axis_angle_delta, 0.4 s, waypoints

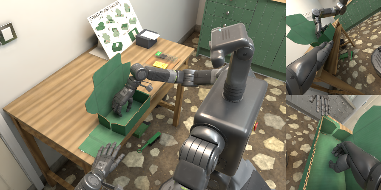R 482 -4 856, 0 1 -100, 31 95 1, 26, tips 16 33 122, 21 76 124, 4 72 124, -12 77 122, -28 78 109. L 354 279 829, 11 -31 -94, -30 90 -33, 30, tips 55 -104 74, 27 -143 97, 4 -154 102, -18 -144 97, -40 -123 85. Base. Camera -45 657 1767, 39 -61 -69, -85 -53 0

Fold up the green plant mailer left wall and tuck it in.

right position: -0.3 -0.7 -1.4; rotation: -0.92 0.39 -0.03 2.1; gripper: 5.0; thumb: -0.2 -2.1 0.3; index: 0.1 0.0 0.2; middle: 0.0 0.7 0.1; ring: 0.0 0.0 -0.1; little: 0.1 0.0 0.0
left position: -5.0 0.0 -5.3; rotation: -0.22 0.03 0.98 5.6; gripper: 3.0; thumb: 0.0 0.0 0.0; index: 0.1 0.0 0.1; middle: 0.0 0.0 0.0; ring: 0.0 0.0 0.0; little: 0.0 0.0 0.0
base: 0.0 0.0 0.0
